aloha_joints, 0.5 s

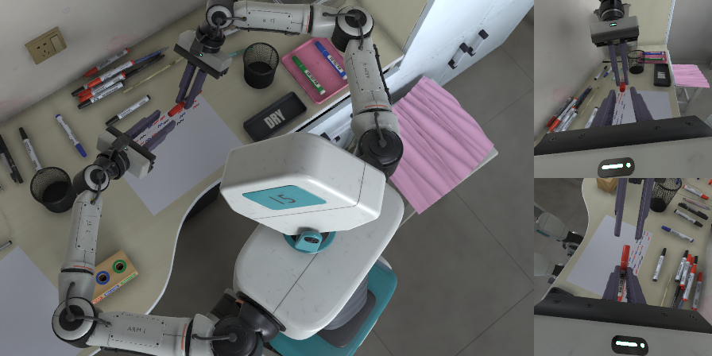R joints 84 50 -84 84 -63 73 -62, 518 -162 870, -2 57 -82, 100 4 0, 14. L joints 78 32 -89 87 -45 37 -64, 514 -78 900, 3 -91 -42, -100 -4 0, 34. Torso joints 273. Base. Camera 15 337 2335, 14 -30 -94, -80 -60 7
[1.363, 0.560, -1.546, 1.513, -0.782, 0.646, -1.118, 0.27, 1.475, 0.865, -1.475, 1.473, -1.104, 1.272, -1.080, 0.11, 0.273, 0.000, 0.000, 0.000]

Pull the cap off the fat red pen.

[1.336, 0.437, -1.565, 1.431, -0.813, 0.594, -1.109, 0.27, 1.475, 0.865, -1.474, 1.473, -1.104, 1.273, -1.079, 0.00, 0.273, 0.000, 0.000, 0.000]
